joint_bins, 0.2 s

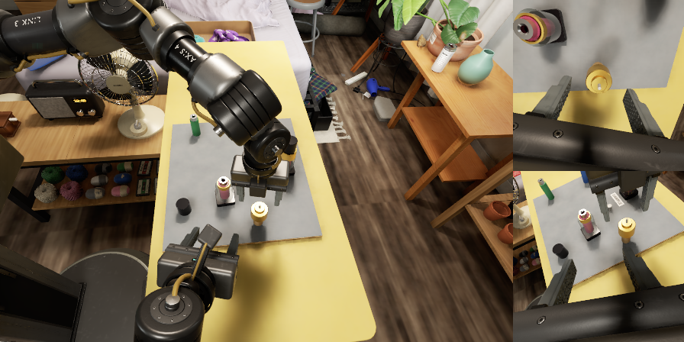R joints 71 38 -60 116 -60 -6 -93, 523 -56 185, 23 75 -62, 96 -30 0, 63. L joints 105 -3 -116 61 -72 25 48, 626 52 125, 3 -1 -100, 96 -27 3, 70. Torso joints 680. Base. Camera 552 -253 666, 12 57 -81, 99 -14 4

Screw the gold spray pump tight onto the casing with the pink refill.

128 128 128 128 128 128 128 145 127 121 123 116 126 136 132 163 128 128 128 128
